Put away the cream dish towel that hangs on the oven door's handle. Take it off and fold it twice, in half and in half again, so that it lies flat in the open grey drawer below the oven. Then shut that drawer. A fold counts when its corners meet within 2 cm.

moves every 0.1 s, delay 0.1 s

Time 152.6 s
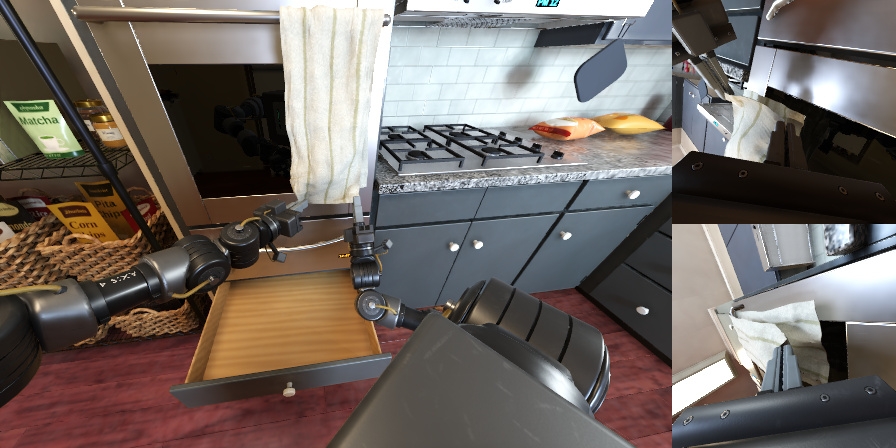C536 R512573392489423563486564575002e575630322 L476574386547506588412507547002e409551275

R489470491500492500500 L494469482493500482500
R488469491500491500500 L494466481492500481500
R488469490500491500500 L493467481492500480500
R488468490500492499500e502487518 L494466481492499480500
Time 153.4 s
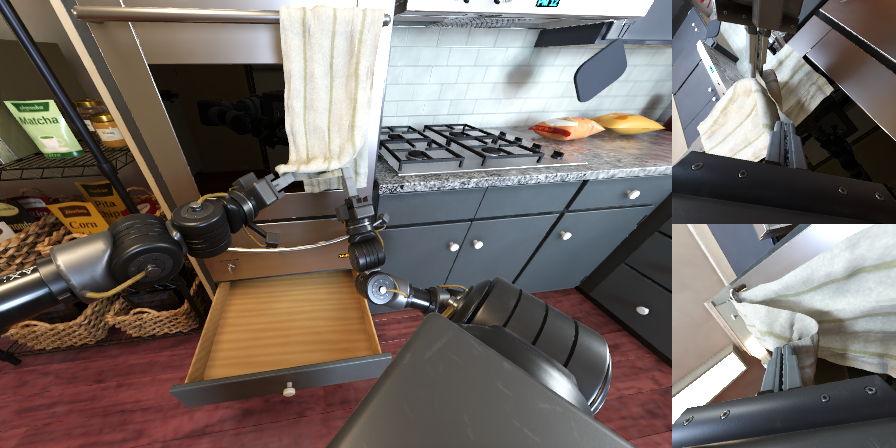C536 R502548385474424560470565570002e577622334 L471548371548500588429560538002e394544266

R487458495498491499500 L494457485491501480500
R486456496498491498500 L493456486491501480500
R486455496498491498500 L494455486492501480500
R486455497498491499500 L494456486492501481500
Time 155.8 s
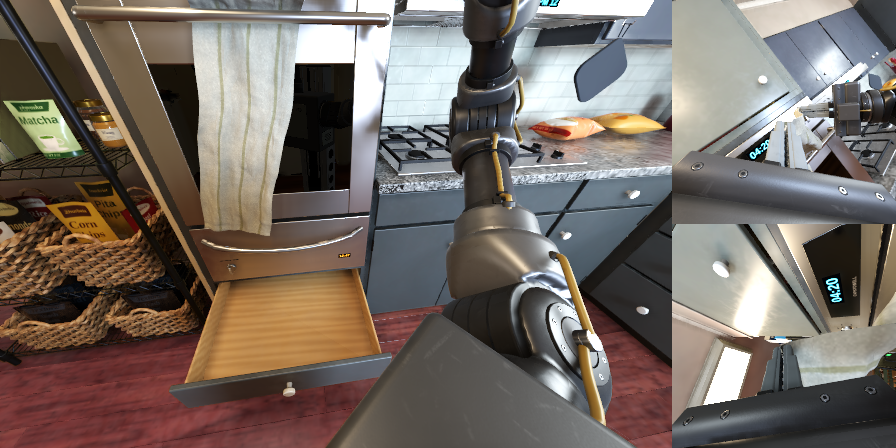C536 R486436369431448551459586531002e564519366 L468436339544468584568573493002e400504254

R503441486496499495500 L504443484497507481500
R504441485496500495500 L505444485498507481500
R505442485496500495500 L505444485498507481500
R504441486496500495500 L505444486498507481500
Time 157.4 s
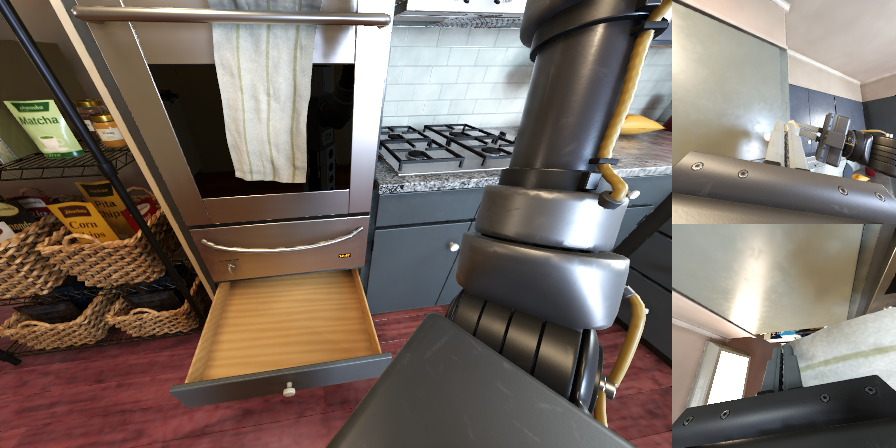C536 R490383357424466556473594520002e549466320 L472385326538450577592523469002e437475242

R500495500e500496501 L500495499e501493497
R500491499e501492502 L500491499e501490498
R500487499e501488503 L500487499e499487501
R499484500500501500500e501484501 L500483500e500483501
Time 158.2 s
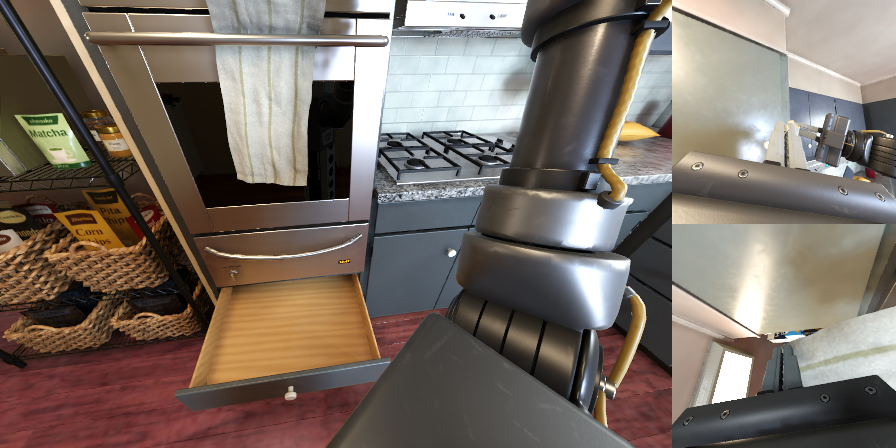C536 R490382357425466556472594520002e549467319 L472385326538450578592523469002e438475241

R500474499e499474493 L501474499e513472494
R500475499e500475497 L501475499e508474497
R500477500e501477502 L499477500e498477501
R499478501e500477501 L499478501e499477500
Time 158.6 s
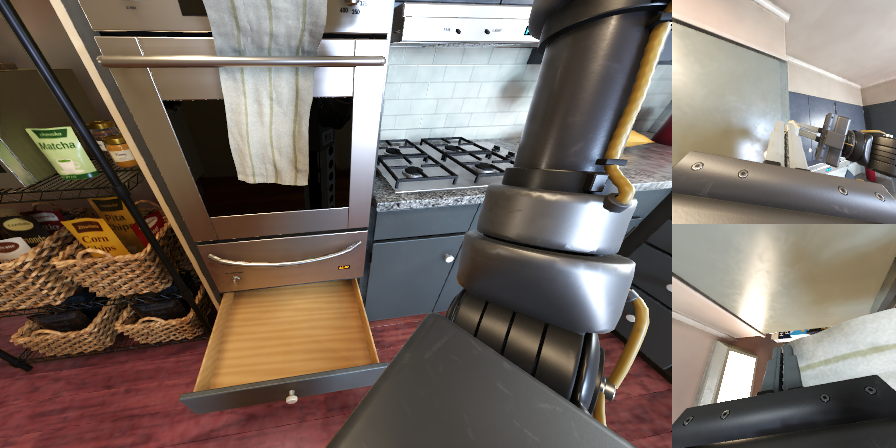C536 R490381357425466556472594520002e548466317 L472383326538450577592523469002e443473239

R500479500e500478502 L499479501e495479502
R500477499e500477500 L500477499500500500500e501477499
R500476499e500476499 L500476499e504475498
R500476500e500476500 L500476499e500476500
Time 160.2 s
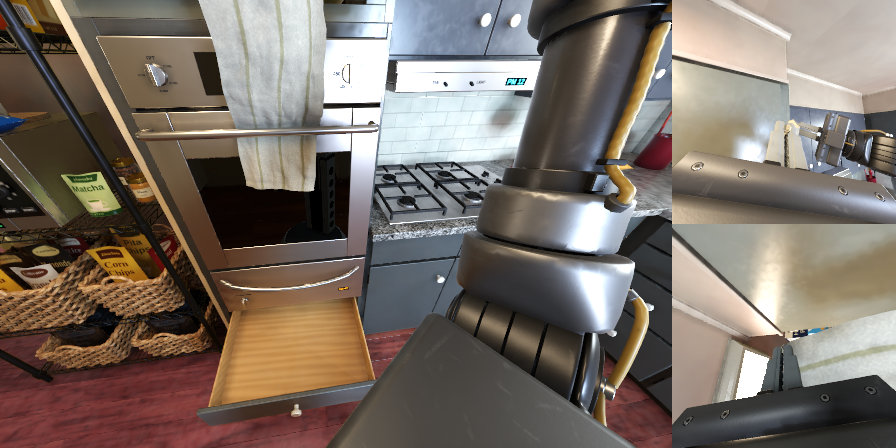C536 R490381357425466556472594520002e548466317 L472384326538450578592523469002e443473239

R500476500e500476499 L499476500e502476499
R500477500e500477500 L500477500e500477500
R500477499e500477500 L501477499e498477501
R501477499e500477500 L500477499e500477500
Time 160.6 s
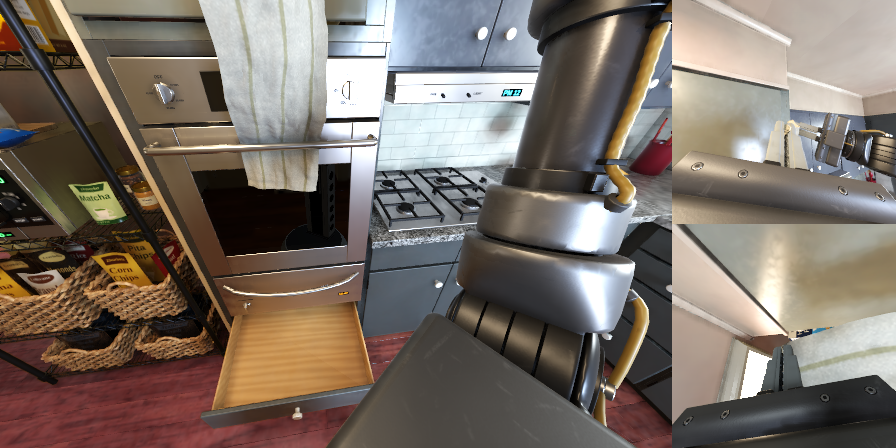C536 R490381357425466556472594520002e548466316 L473384326538450578592523469002e443473239

R500477500e500477500 L499477499e500477500
R499477500e500476499 L500477500e503476499
R500477500e500477499 L500477500e502476499
R500478500e501478501 L500478500e496478501
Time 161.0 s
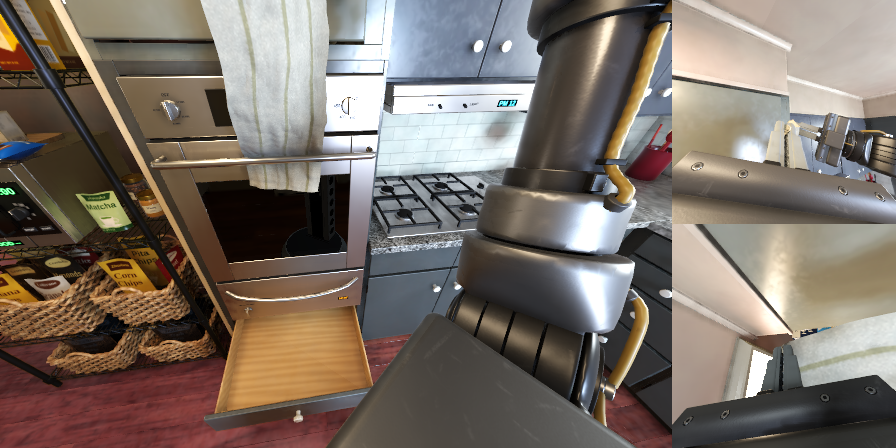C536 R490381357425466556472594520002e549466317 L472384326538450578592523469002e443473239

R500476499e500477499 L500476499e501476499
R500477499e500477501 L499477499e497478501
R499477499e500476500 L500476499e501476500
R500478499e501478502 L499478500e495479502
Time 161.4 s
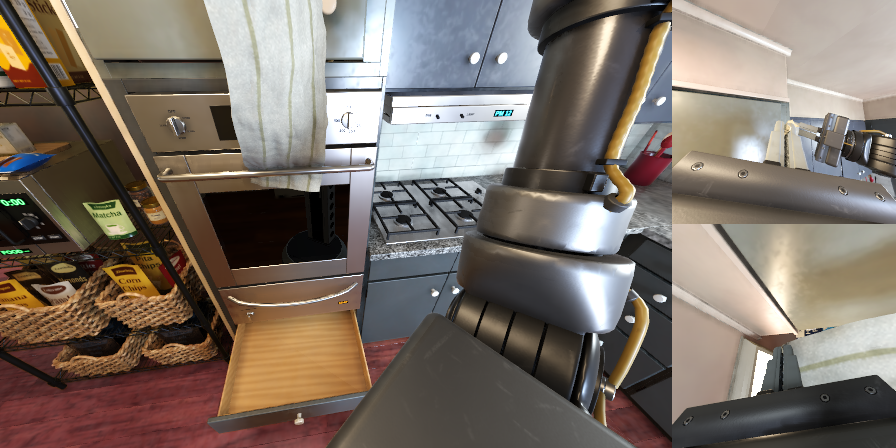C536 R490381357425466556472594520002e548466316 L472384326538450578592523469002e443473239

R499477500e500477500 L500477500e501477500
R500477500e500477500 L500477500e498477501
R500476499e500476499 L500476500e501476500
R501477499e501477502 L500477499e495478502
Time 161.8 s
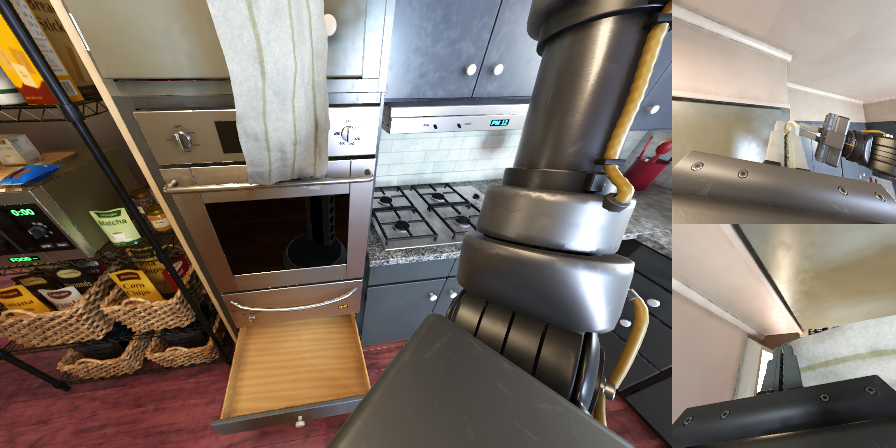C536 R490381357425466556472594520002e549466317 L472384326538450578592523469002e443473239

R500479499e501479506 L500480499e488481506
R500483500e502483512 L500484499e480486510
R499487501e502486509 L499487501e486489507
R498492501e501490504 L499491501e494491503
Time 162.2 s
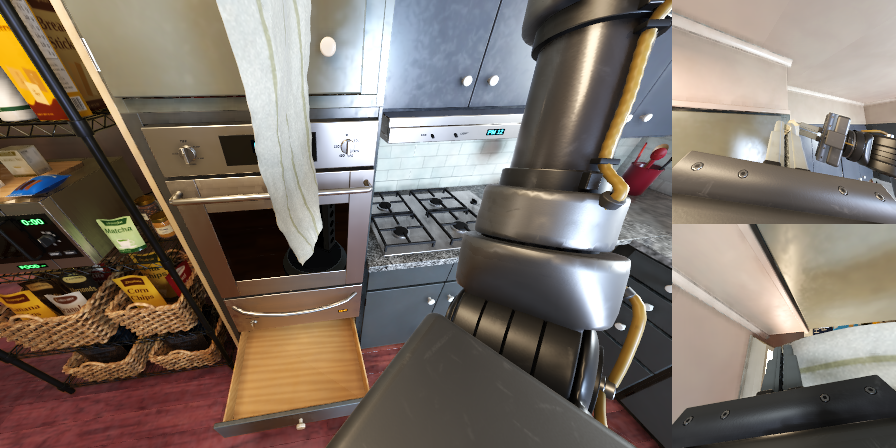C536 R490382357425466556472594520002e549467319 L472385326538450578592523469002e438475241

R499495501e500494499 L500495500e500494499
Re500497498 Le501497499
L501498498
hold
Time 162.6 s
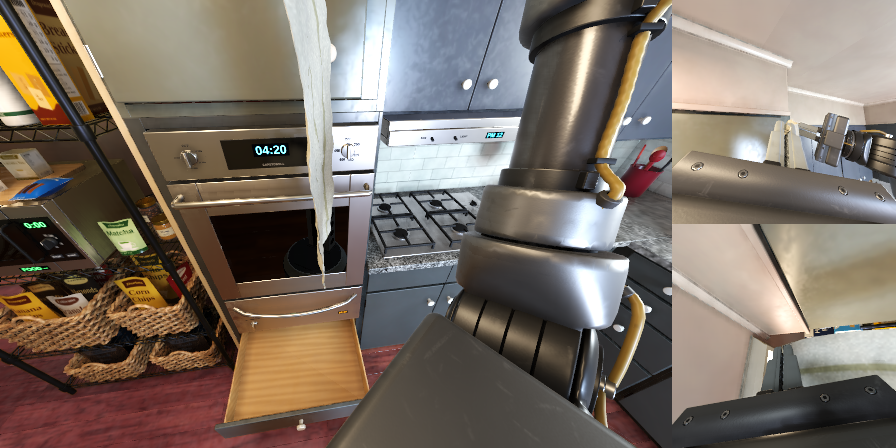C536 R490383357425466556472594520002e549466320 L472385326538450578592523469002e437474242

hold
hold
hold
hold
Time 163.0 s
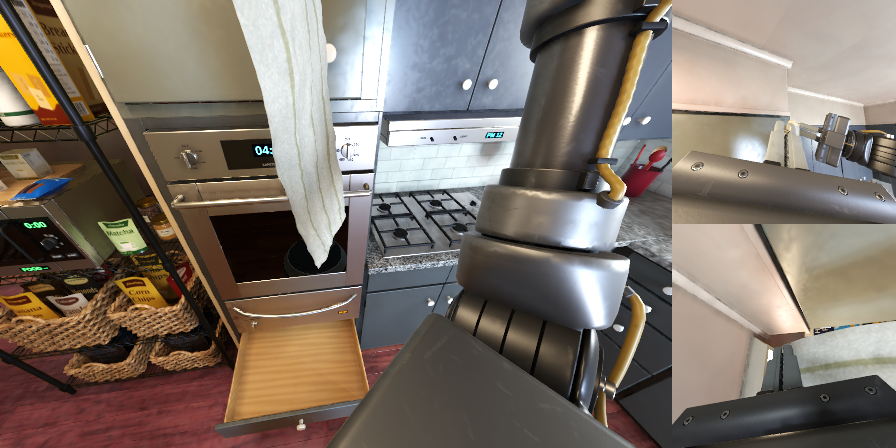C536 R490382357425466556472594520002e549466320 L472385326538450578592523469002e437474242

hold
hold
hold
hold
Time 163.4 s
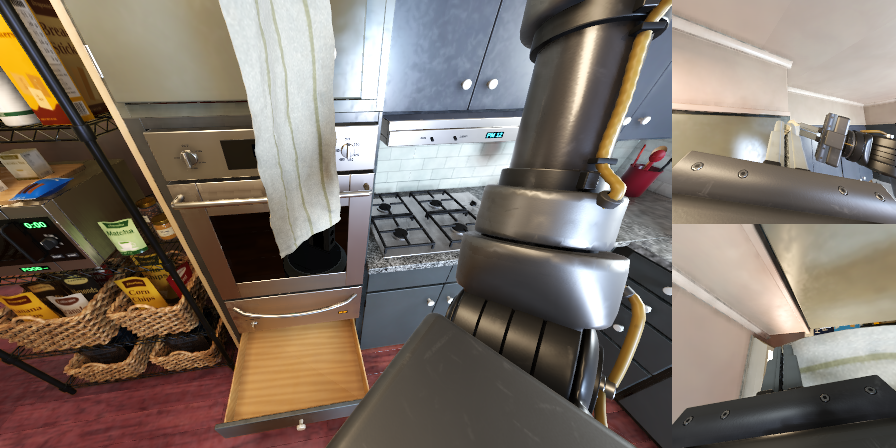C536 R490382357425466556472594520002e549466320 L472385326538450578592523469002e437474242

hold
hold
hold
hold
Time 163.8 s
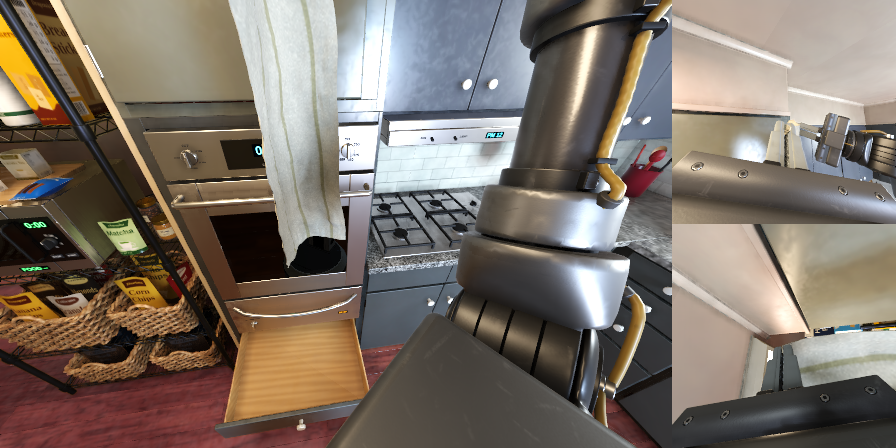C536 R490382357425466556472594520002e549466320 L472385326538450578592523469002e437474242

hold
hold
hold
hold
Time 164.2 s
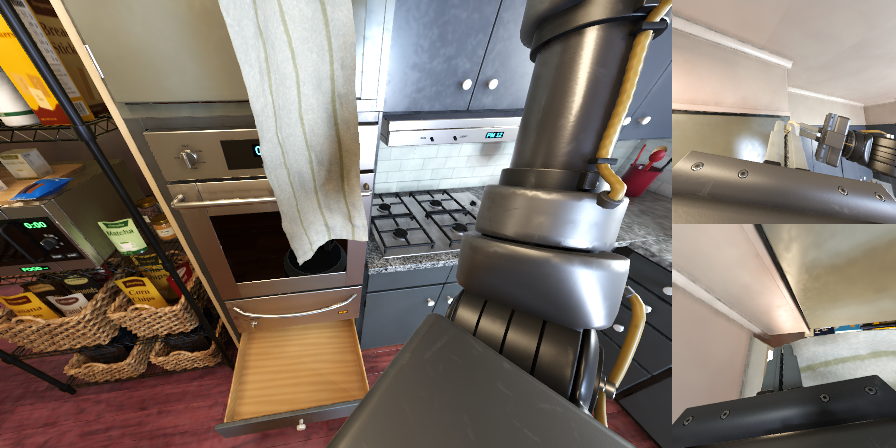C536 R490382357425466556472594520002e549466320 L472385326538450578592523469002e437474242

hold
hold
L500500499
hold
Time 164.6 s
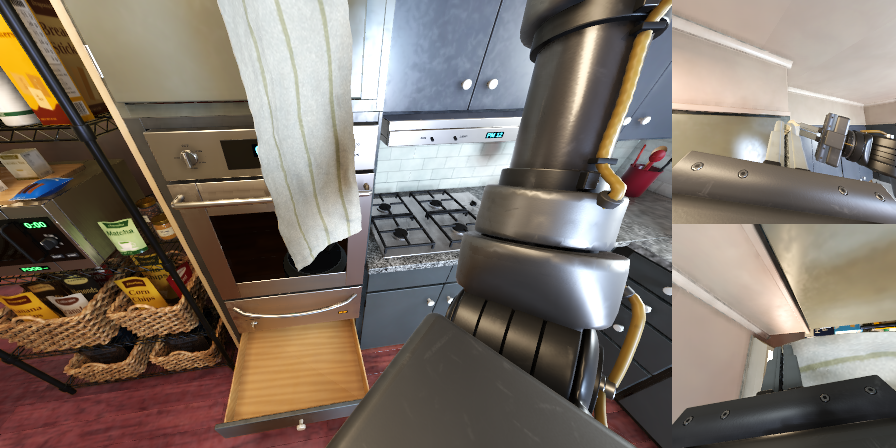C536 R490382357425466556472594520002e549466320 L472385326538450578592523469002e437474242

hold
hold
hold
hold
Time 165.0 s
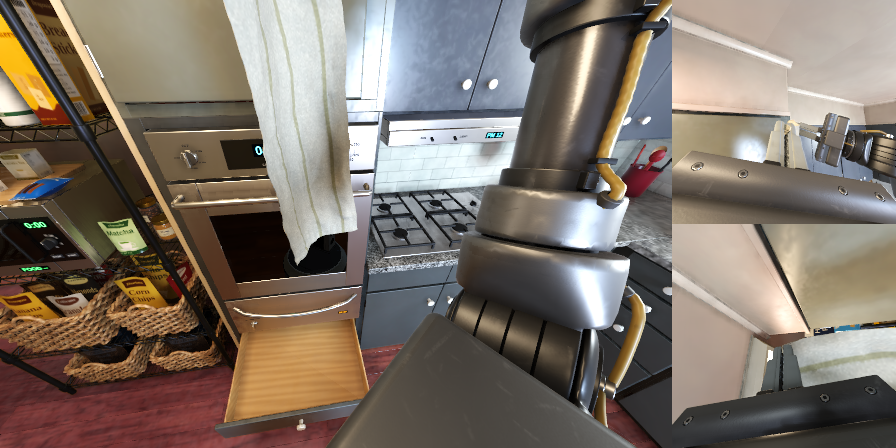C536 R490382357425466556472594520002e549466320 L472385326538450578592523469002e437474242

hold
hold
hold
hold
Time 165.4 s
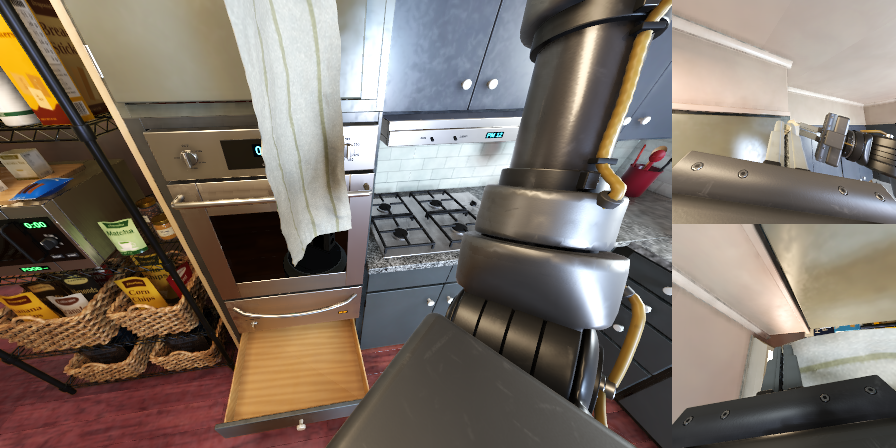C536 R490382357425466556472594520002e549466320 L472385326538450578592523469002e437474242

hold
hold
hold
hold
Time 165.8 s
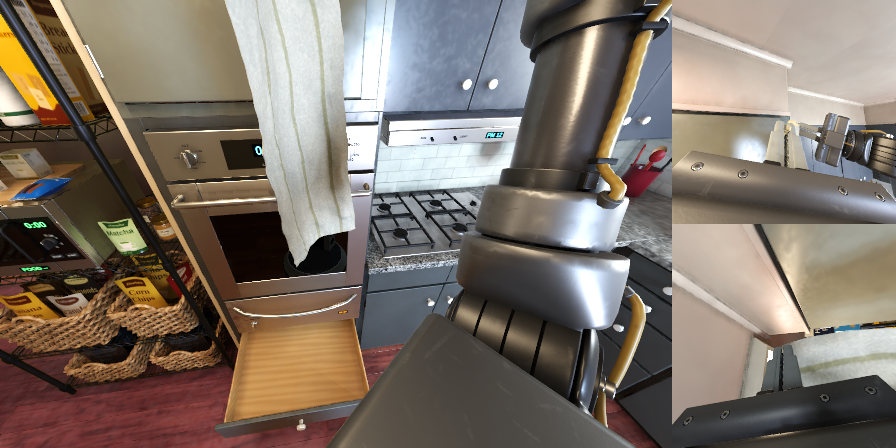C536 R490382357425466556472594520002e549466320 L472385326538450578592523469002e437474242

hold
hold
hold
hold
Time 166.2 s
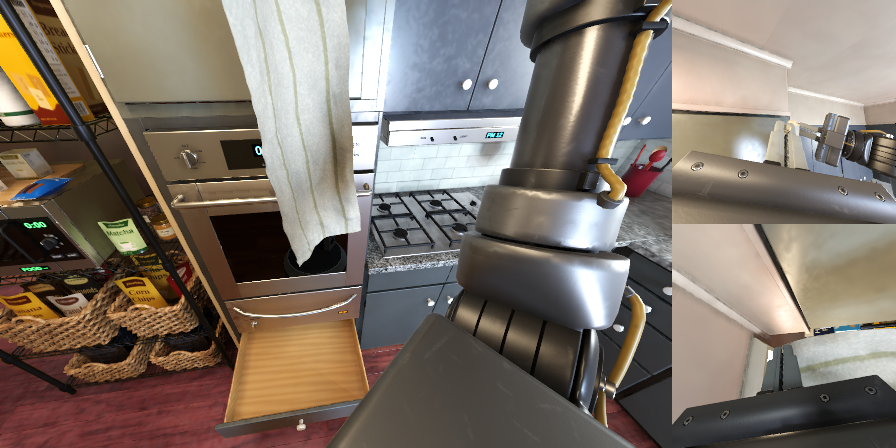C536 R490382357425466556472594520002e549466320 L472385326538450578592523469002e437474242

hold
R497501500 L498501500
R494503500499499499500 L496503500499500500500
R489506501499499498500 L492506500498500499500
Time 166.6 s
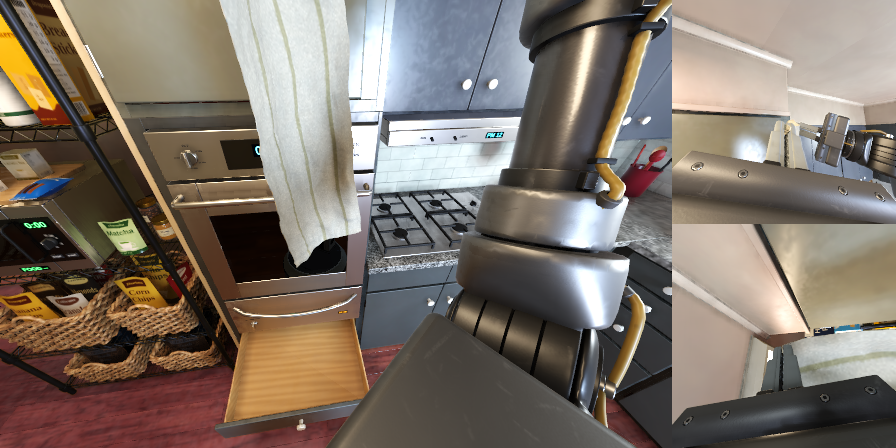C536 R489383357425466556472594520002e549466320 L472386326538450578592523469002e436474242

R484509501499498497500 L488509500497501499500
R478512502498498497500 L484512500497501499500
R473514503497498496500 L481514501496501499500
R468517504497498495500 L479517501496501499500
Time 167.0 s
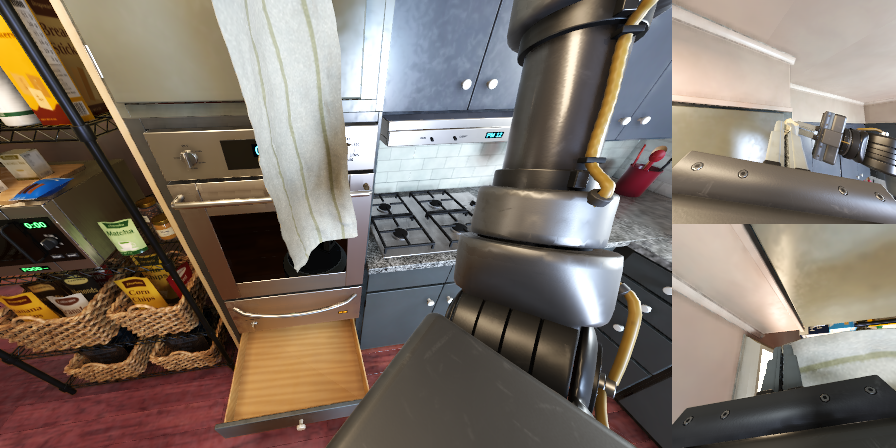C536 R483386358422470555475595517002e547467322 L468389326538452579592521468002e430477243

R465520503497497495500 L477519501495501498500
R461523503497496495500 L473522501494501498500
R458524505496496494500 L471524502493501498500
R457525506496496493500 L470525503493501498500
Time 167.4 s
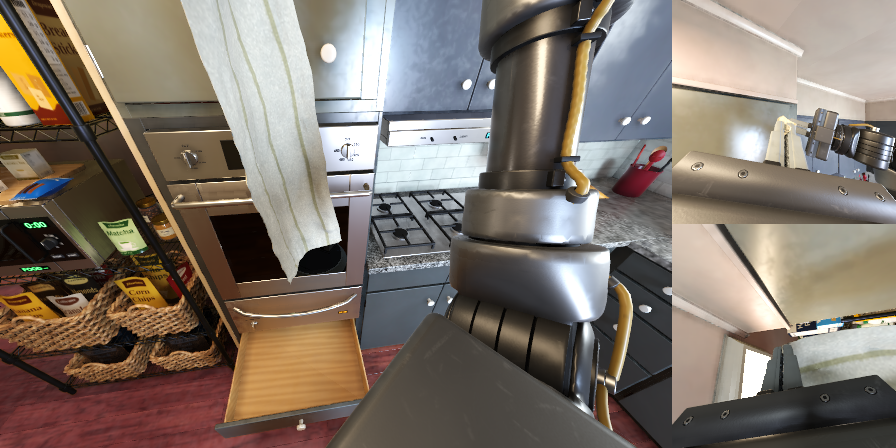C536 R470394359418477553481597513002e541468325 L459397327538457582593516466002e420482246

R457527505496497493500 L471526503493501498500
R459528504496497493500 L471526502494501499500
R461530505496497493500 L473528503494501499500
R463531507496497493500 L474530504494501499500
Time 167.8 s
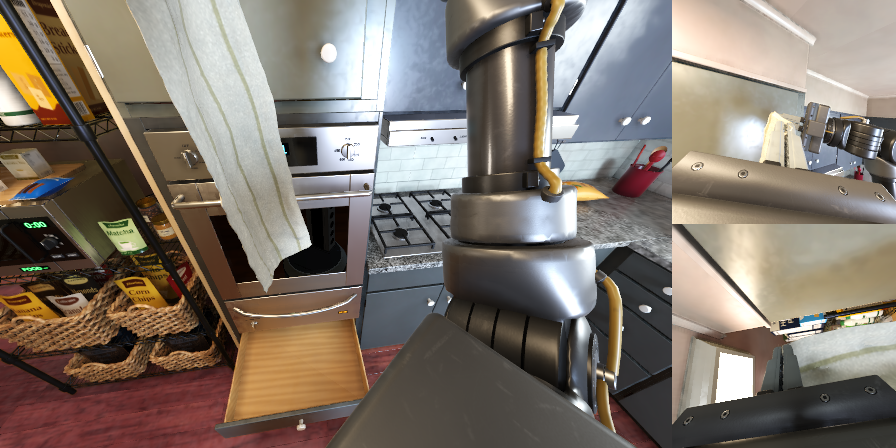C536 R454404361415488550490599507002e533470327 L447407328538463585592511464002e410488246

R464533508496497493500 L475532506493501499500
R466535509495498493500 L475533507493500500500
R467537509495498492500 L477535508493500500500
R469538508496499492500 L477536508494499500500
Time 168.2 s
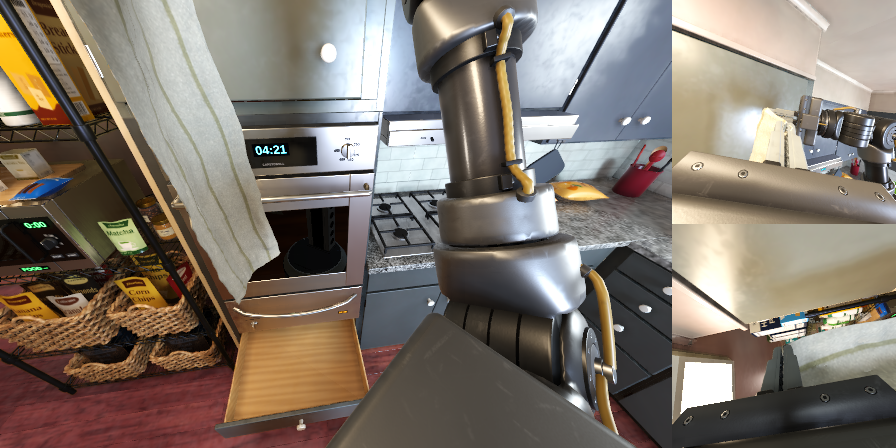C536 R442416364412497548497600502002e525473330 L439418329538469587592507462002e401495247

R471539508496499492500 L478537508494500500500
R472540509496499492500 L478538508494500501500
R472540511495498492500 L479538509493500501500
R471540510496498492500 L479538510493499501500
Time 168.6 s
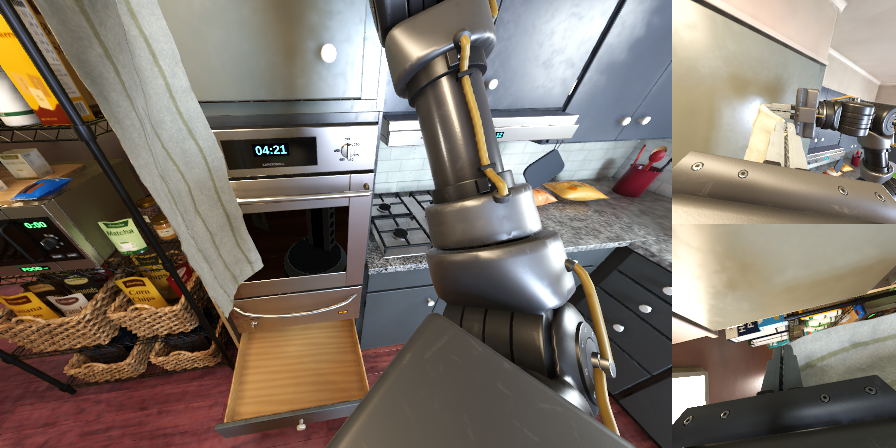C536 R429432368412510546509599496002e518478334 L429434333538477590592504462002e393504249

R472540510496499492500 L479538510494499501500
R473539508496499492500 L480537509494499500500
R475535508496499493500 L481534507495499500500
R478531507497499494500 L483529506495499500500
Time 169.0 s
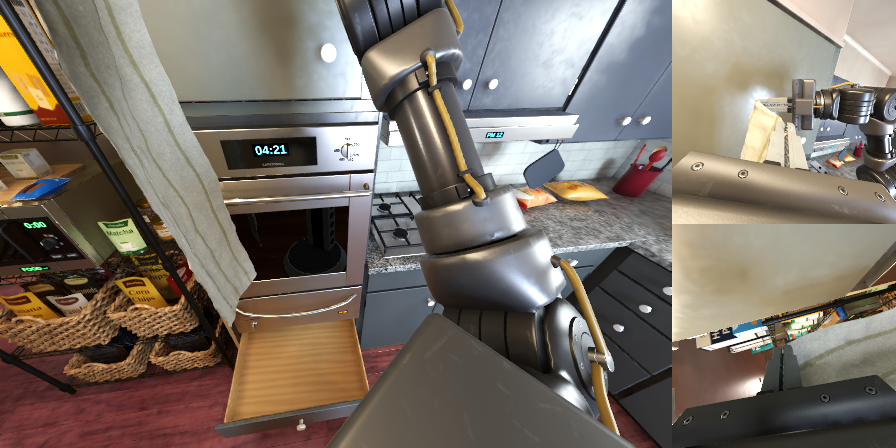C536 R418447371413522544519598490002e511482337 L421448337537485592593502463002e387513249

R482527506497499495500 L486525505496500501500
R486521505498500496500 L489520505496500501500
R490517504498500496500 L492516504497500500500
R492512502 L494511502
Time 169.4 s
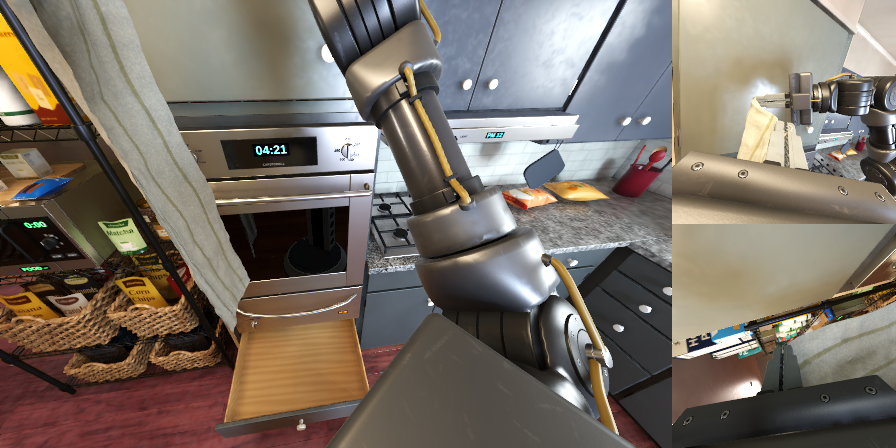C536 R411457374414528542525596488002e506485337 L416457339536489593593501464002e384518249

R495508501499500498500 L496508501499500500500
R497504500
hold
R501500500
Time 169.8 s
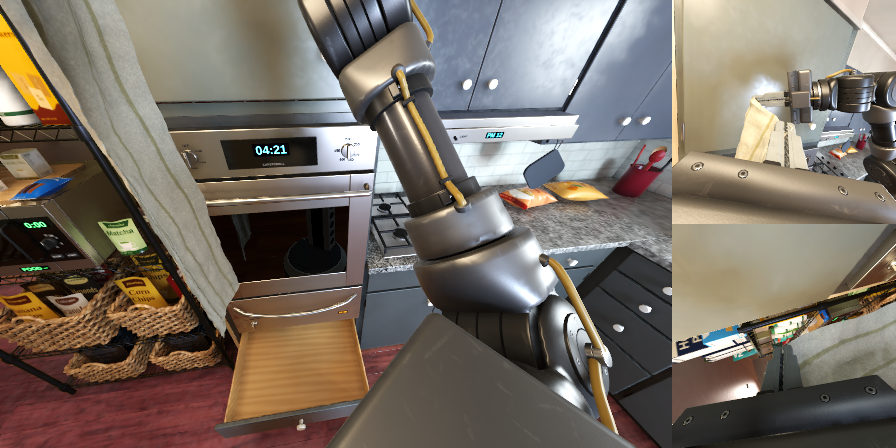C536 R409460374415531542528595487002e504486336 L414460339536491593593500464002e383520249

L501500500
hold
hold
hold
